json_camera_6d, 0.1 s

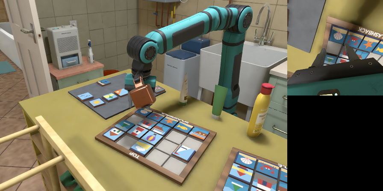R -16 37 868, -5 87 49, 99 10 -8, 60. Camera 507, 1 -88 -47
{"arm": {"position": [-0.016, 0.037, 0.868], "rotation": [0.119, -0.486, 0.866, 0.992, 0.103, -0.079], "gripper": 0.060}}

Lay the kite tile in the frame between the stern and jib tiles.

{"arm": {"position": [-0.074, 0.010, 0.926], "rotation": [-0.220, -0.483, 0.848, 0.975, -0.080, 0.207], "gripper": 0.060}}
